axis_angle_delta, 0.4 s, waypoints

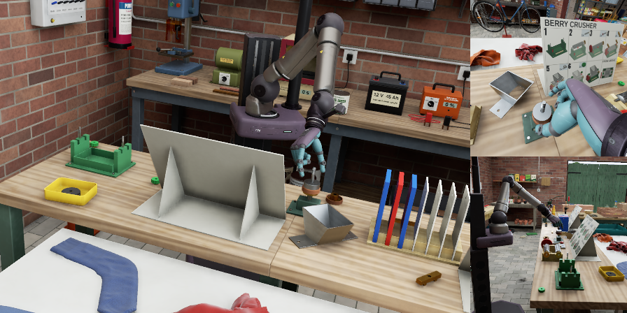R 609 49 138, 43 21 -88, 44 -90 0, 48, tips 15 4 125, 15 90 125, 6 44 74, -10 40 66, -22 40 59. Base. Camera 1991 -454 733, -91 17 -37, 15 98 9

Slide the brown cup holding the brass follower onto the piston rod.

position: -6.5 4.8 -1.4; rotation: 0.06 -0.04 1.00 5.9; gripper: 4.8; thumb: 0.0 -0.1 0.0; index: 0.0 0.0 0.0; middle: 0.0 0.0 0.0; ring: 0.0 0.0 0.0; little: 0.1 -0.1 0.1
base: 0.0 0.0 0.0
